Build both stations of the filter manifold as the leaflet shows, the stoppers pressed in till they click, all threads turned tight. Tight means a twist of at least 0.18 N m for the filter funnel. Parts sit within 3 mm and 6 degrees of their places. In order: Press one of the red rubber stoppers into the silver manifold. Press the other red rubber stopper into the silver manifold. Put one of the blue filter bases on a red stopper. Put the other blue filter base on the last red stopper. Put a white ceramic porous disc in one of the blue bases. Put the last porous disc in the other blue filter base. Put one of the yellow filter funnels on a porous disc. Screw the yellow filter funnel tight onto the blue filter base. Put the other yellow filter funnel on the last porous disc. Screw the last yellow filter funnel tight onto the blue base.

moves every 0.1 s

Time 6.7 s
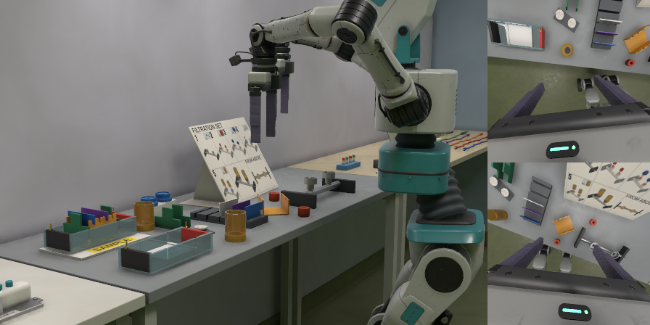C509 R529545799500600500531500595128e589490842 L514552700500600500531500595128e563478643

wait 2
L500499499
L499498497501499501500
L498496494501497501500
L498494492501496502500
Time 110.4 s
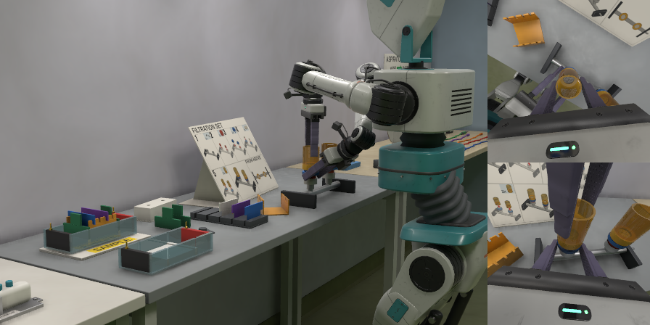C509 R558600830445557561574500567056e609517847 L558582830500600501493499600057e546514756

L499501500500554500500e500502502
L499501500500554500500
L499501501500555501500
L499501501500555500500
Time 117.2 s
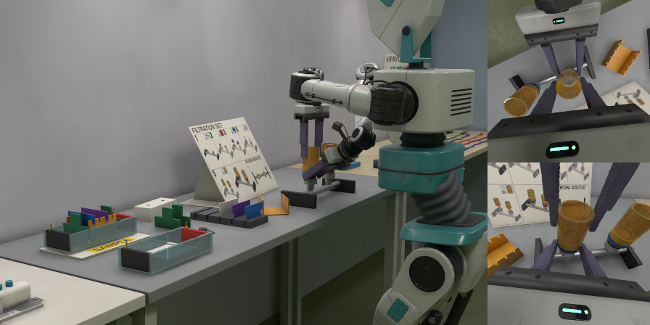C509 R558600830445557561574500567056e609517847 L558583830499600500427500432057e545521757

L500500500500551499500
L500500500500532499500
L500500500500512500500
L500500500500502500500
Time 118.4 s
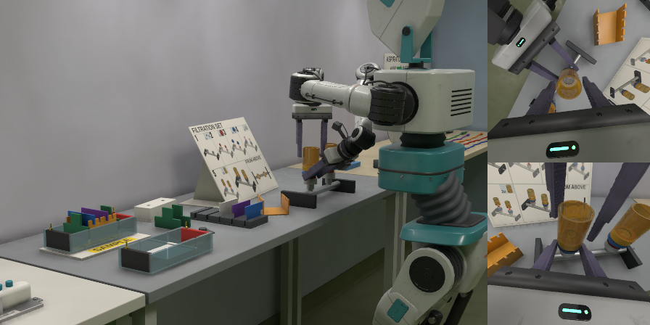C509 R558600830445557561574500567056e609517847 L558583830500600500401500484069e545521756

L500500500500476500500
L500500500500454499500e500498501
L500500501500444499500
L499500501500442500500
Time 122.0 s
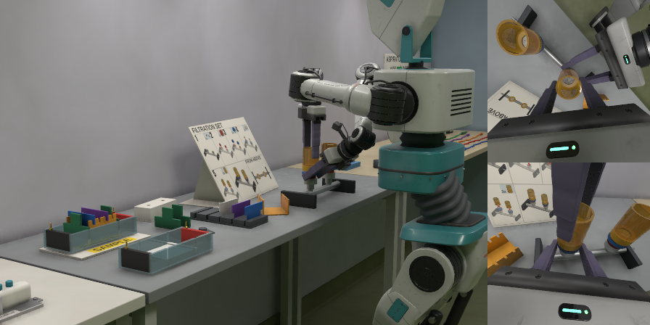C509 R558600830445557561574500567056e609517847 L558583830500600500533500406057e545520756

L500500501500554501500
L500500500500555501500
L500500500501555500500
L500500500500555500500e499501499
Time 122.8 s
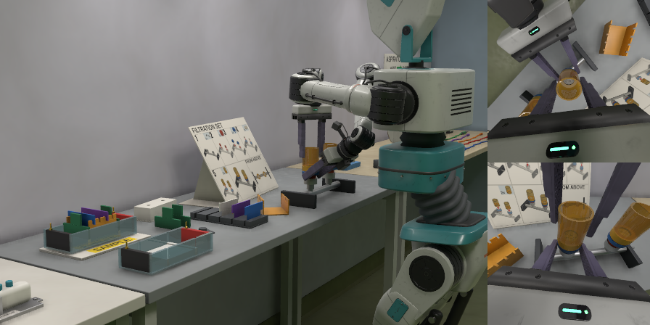C509 R558600830446557561575501566056e609517847 L558583830500600501407500462057e545521756

L500501501500503500500
hold
R501502500500499499522 L500501501500501500519
hold
hold
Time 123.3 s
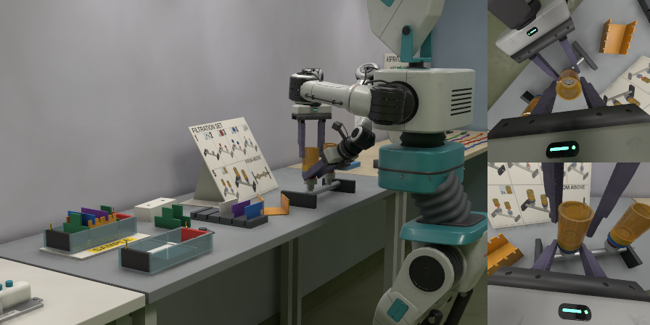C509 R558600830445557561575501566056e609517847 L558583830500600501407500463067e545521756

hold
L500500500
R499499500
L500499500
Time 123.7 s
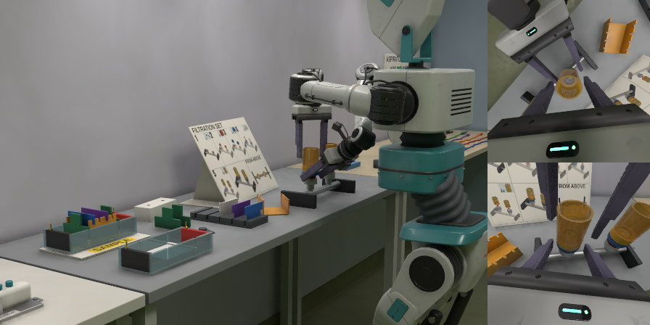C509 R558601830446558561575500567078e609517847 L558584830500600501407500464076e545521756

L500495500
L500491500
L500485500
L500480499e503485500
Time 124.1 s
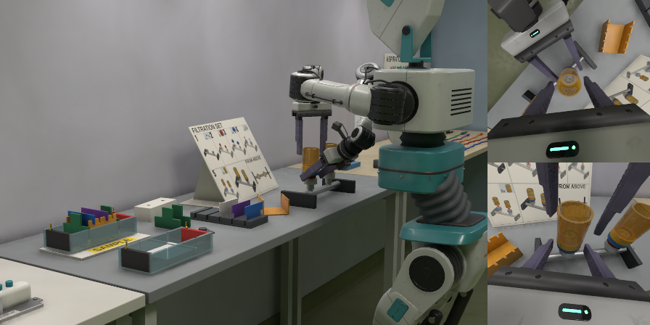C509 R558601830446558561575500567078e609517847 L558581830500600501407500464076e545520756

L500482499e503487501
L500488500500500500468
hold
L500499500
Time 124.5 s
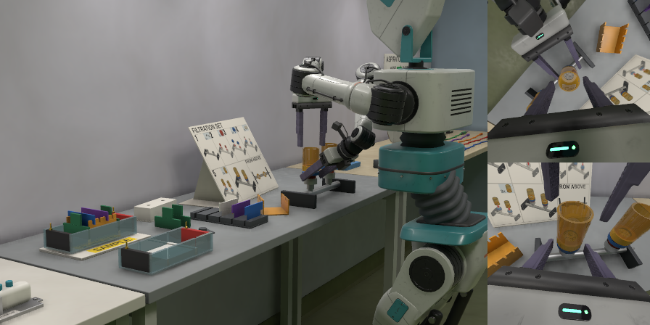C509 R558600830445558561575500567078e609517848 L558574830500600501407500464073e546516756

hold
hold
hold
L500501500
L500506500
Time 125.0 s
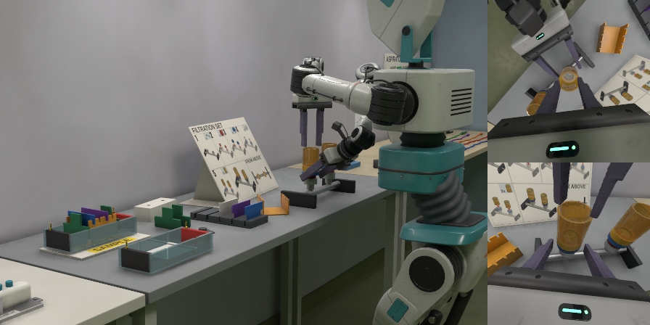C509 R558601830445558561575500567078e609517848 L558574830500600501407500464044e546516756

L500511500
L499514500
L500516500
L499517500
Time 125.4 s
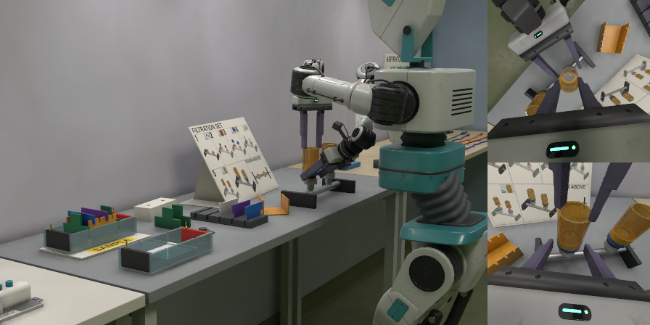C509 R558600830445557561575500567078e609517847 L558576830500600501407500463044e546517756

L499516500
L499511500
L499505500
L500499500
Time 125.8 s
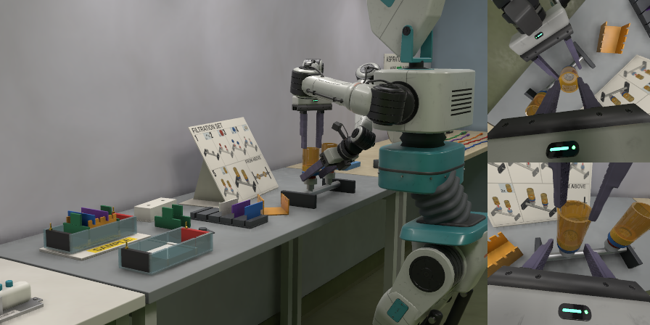C509 R558601830445558561575500567078e609517847 L558576830500600500407500463044e546517756

L500494500
L500494500
L500497500
hold
hold
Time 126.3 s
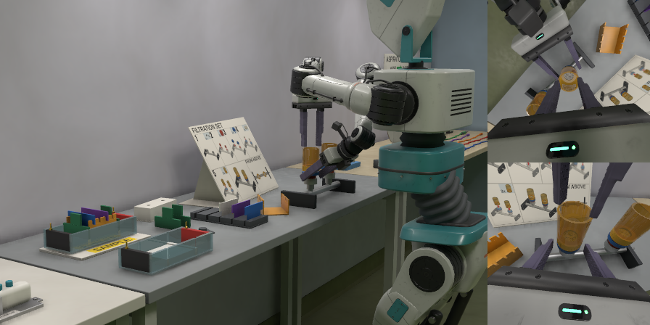C509 R558600830445558561575500567078e609517848 L558574830500600500407500464044e546516756

hold
R503497496 L500495500
R507493492 L500490500
R513486486 L500483500
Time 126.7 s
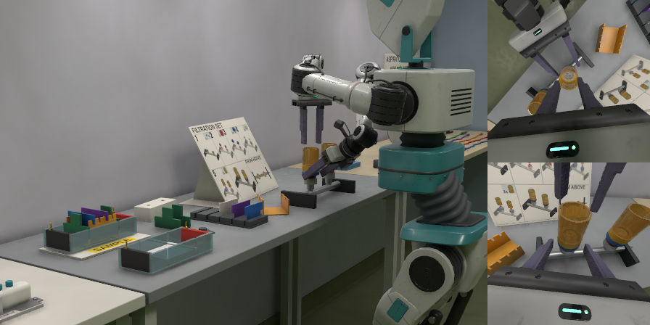C509 R560599829445558561575500567078e609516847 L558572830500600501407500464044e546515756

R518481480 L500479500
R521479477e491490487 L500482500
R520480478e488482480 L500488500e505490501
R514485484e490482481 L500494500
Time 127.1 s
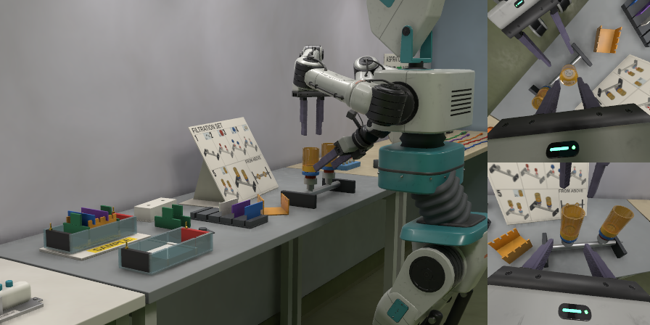C509 R568590819445558561574500567078e606511842 L558564830500600500407500464044e549511757

R509490490e493487485
R504496496
R501499499
hold
hold
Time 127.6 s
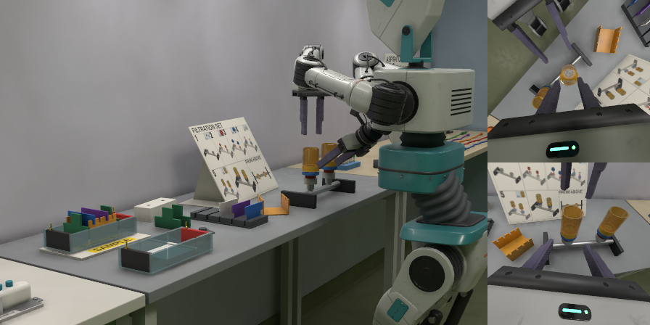C509 R571588817445558561575500567078e604507838 L558564830500600501407500464044e549510757

R501502494497500497500e501496499 L500495500499500500536
R502502488494500495500e503491499 L500489500499500501500
R503502487494500494500e503489498 L501481500
R503502487494500494500e503490499 L500477500
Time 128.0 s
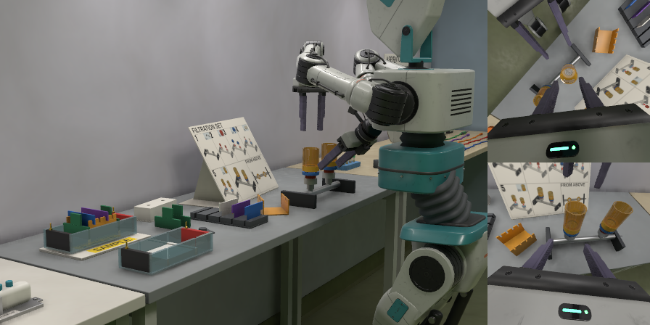C509 R572588813449565557575500567078e605504837 L558559830499600500407499464063e551508758

R501501491e502494500 L500480500
R500500498498500499500 L500488500
L500494500
R500500500
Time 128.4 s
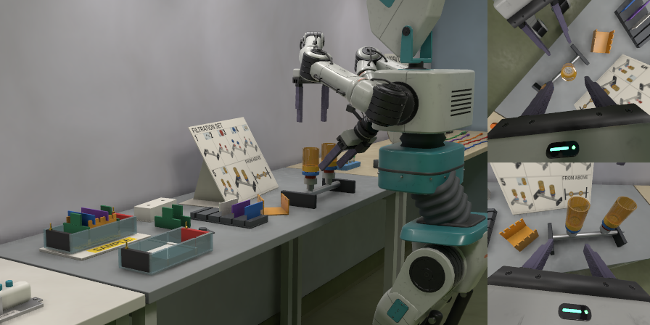C509 R572589811451569554575500567078e606503838 L558553830499600500407499464080e554505758

hold
hold
hold
hold
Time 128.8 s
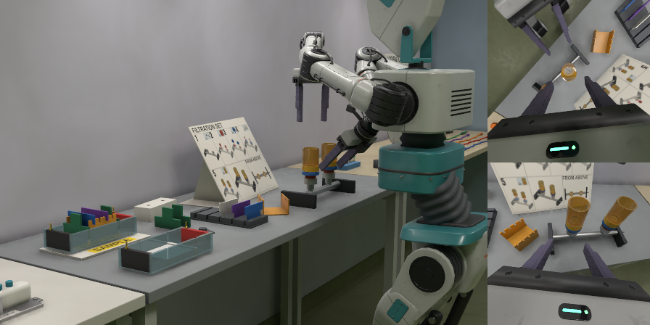C509 R572589810451568554575500567078e606503838 L558553830499600500407499464080e554505758

hold
hold
hold
hold
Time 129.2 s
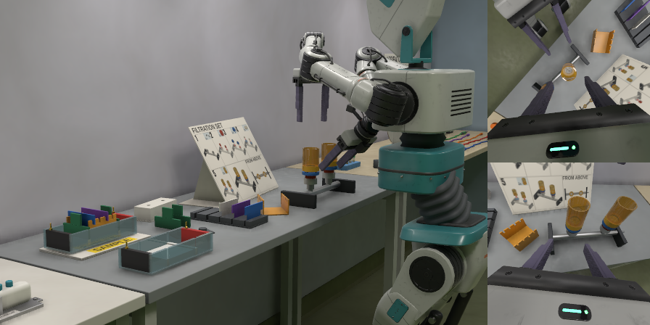C509 R572589810451568554575500567078e606503838 L558553830499600500407499464080e554505758

done
